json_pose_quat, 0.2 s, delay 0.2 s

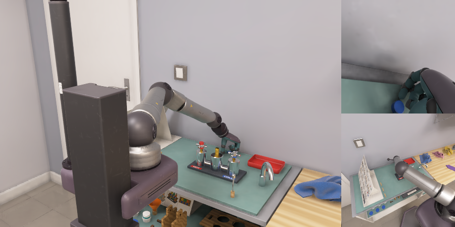R 769 14 11, 0 0 -100, 87 -50 0, 13, tips 17 27 106, 18 67 108, 6 43 75, -10 40 66, -21 39 60. Base. Camera -608 -609 724, 77 56 -32, 58 -81 -1
{"arm": {"position": [0.769, 0.014, 0.011], "rotation": [0.000, 0.865, 0.502, -0.001], "gripper": 0.013, "thumb": [0.017, 0.027, 0.106], "index": [0.018, 0.067, 0.108], "middle": [0.006, 0.043, 0.075], "ring": [-0.010, 0.040, 0.066], "little": [-0.021, 0.039, 0.060]}, "base": [0.000, 0.000, 0.000]}

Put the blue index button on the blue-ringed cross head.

{"arm": {"position": [0.769, 0.013, 0.007], "rotation": [0.000, 0.865, 0.502, 0.000], "gripper": 0.006, "thumb": [0.018, 0.030, 0.106], "index": [0.019, 0.059, 0.108], "little": [-0.021, 0.039, 0.059]}}
